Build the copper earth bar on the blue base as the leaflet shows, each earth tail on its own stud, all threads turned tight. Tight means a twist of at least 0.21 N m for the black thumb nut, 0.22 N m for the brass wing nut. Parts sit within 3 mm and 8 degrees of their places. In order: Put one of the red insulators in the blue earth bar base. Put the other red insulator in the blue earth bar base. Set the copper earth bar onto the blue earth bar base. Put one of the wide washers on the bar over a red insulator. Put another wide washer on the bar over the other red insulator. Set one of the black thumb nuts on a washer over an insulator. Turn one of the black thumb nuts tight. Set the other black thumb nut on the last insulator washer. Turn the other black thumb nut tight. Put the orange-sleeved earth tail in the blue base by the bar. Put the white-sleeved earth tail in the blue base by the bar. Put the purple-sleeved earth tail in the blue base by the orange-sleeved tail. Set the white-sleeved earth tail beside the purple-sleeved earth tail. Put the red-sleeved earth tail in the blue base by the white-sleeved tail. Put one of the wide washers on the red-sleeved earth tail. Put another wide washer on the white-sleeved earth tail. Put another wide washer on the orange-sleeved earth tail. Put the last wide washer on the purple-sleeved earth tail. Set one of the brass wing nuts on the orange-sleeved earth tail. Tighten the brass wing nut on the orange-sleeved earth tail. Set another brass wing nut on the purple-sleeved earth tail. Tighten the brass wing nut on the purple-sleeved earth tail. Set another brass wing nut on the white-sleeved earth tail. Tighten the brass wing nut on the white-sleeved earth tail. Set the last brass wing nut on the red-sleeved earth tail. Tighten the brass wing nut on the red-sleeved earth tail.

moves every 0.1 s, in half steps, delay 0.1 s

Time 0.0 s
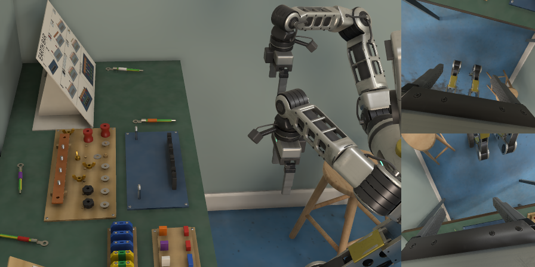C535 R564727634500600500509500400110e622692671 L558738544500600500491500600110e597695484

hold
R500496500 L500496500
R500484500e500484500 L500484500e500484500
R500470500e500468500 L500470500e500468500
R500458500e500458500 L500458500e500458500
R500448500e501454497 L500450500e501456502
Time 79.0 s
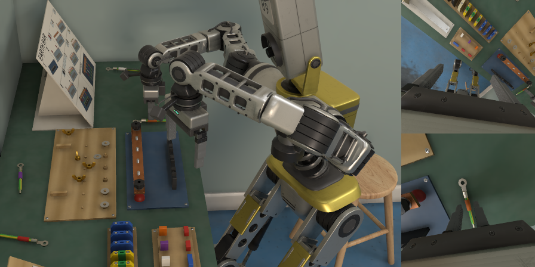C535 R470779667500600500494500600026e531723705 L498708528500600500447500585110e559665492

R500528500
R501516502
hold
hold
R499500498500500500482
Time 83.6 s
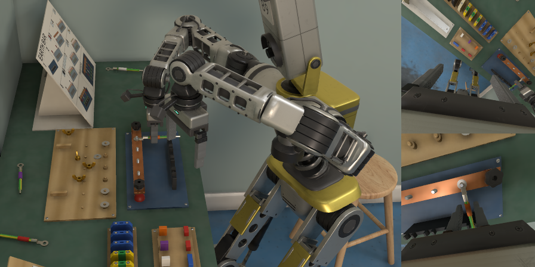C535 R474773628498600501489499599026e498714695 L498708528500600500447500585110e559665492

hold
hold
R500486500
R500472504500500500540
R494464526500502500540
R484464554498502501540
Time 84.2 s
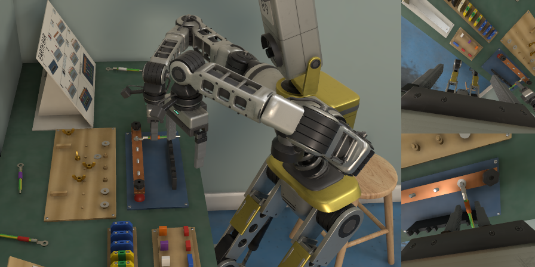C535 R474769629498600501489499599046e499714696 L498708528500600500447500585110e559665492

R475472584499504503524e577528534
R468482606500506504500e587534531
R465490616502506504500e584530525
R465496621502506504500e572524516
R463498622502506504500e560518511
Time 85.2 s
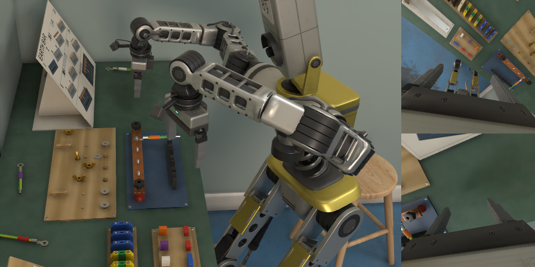C535 R456764690492600500499500600085e529724705 L498708528500600500447500585110e559665492

R459510622501506506500e484494500
R459512622500506504500e474492498
R460516621502506504500e461490496
R459518619503506505500e449488493
R463522608503506505500e445484491
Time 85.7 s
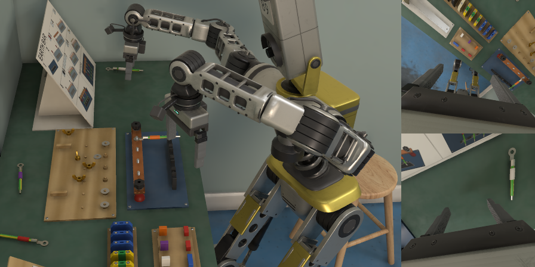C535 R446768723489599500504501600085e521722704 L498708528500600500447500585110e559665492

R465524596502504504500e435484485
R468530581502504504500e431486480
R470538563502504504500
R478534544
R485524522
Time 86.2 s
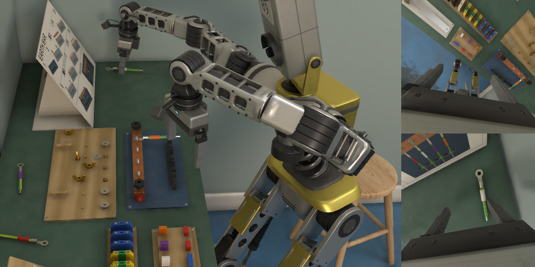C535 R439777742487599500508501600085e504718698 L498708528500600500447500585110e559665492

R492514506
R496506502
hold
hold
hold
R496506500501502502500
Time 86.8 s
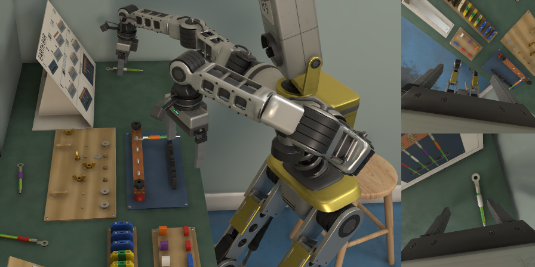C535 R438778743486599501508500600085e502717697 L498708528500600500447500585110e559665492

R491512500
R490520498
R493524499
R498520501
R499512503
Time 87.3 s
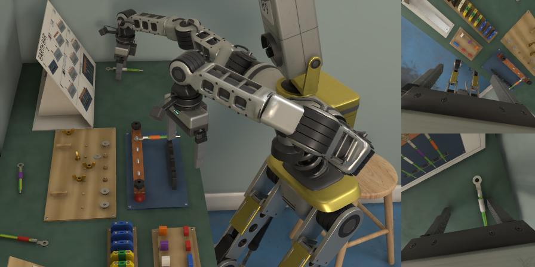C535 R437783743485599501508500600085e499717696 L498708528500600500447500585110e559665492

hold
hold
R500500500502500499500
R500500500502500499460
R500500500500500500460
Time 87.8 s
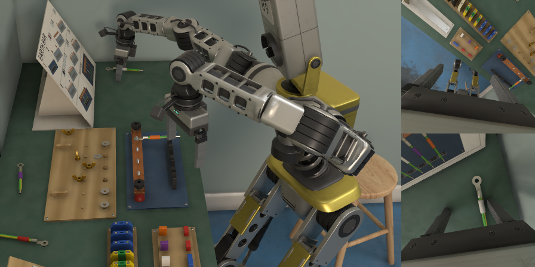C535 R437784743486599502508499600065e498717695 L498708528500600500447500585110e559665492

R500500500500500500460
R500500500500500500463
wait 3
R500500500500500500497
hold
hold
R500486500
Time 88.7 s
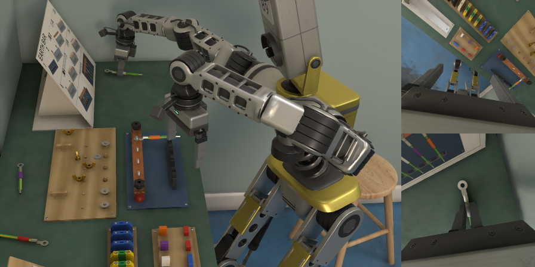C535 R437784743486599502508499600011e498717695 L498708528500600500447500585110e559665492

R502474495
R506472481499500498500
R511472469500498500500
R512472459
R516472441500498500500
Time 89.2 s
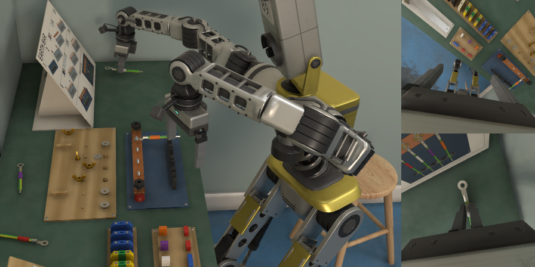C535 R438778738486599502508499600011e509719701 L498708528500600500447500585110e559665492

R520472419e567512519
R526474400500496500500e568516516
R530478386499494498500e560514511
R532482378e547512507
R533482376499496498500e534508504
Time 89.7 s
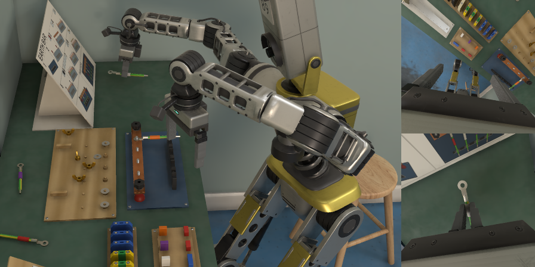C535 R445771714486599502505498600011e525722704 L498708528500600500447500585110e559665492

R534484373499494498500e522506502
R534486373496494497500e512504501
R532488374496494497500
R534490373496494497500e488496499
R533492371498494496500e474498498
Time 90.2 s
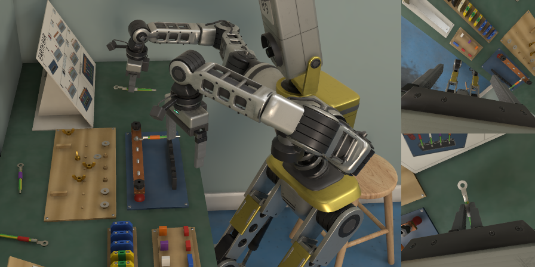C535 R454766681487599502501498600011e528722705 L498708528500600500447500585110e559665492

R533492371498494496500e459492495
R533492371e449490493
R534494373496494497500e437484488
R532494374499494498500e420478482
R534496373499494498500
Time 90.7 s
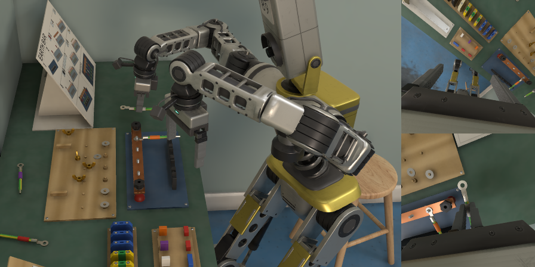C535 R463764648487599501496498600011e513719702 L498708528500600500447500585110e559665492

R534498373498494496500
R535500375
R534504377499496498500
R532508378499494498500
R528514392e408466404
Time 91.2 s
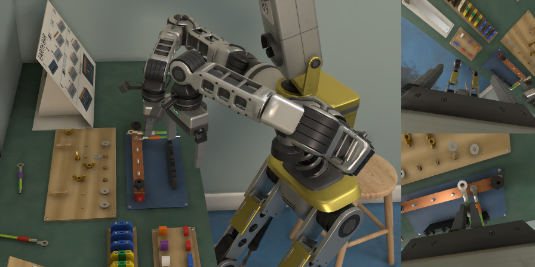C535 R471764618488599501492498600011e489710689 L498708528500600500447500585110e559665492

R523522415499498498500e432476416
R513524448499498498500e461488444
R506524477
R500518496
hold
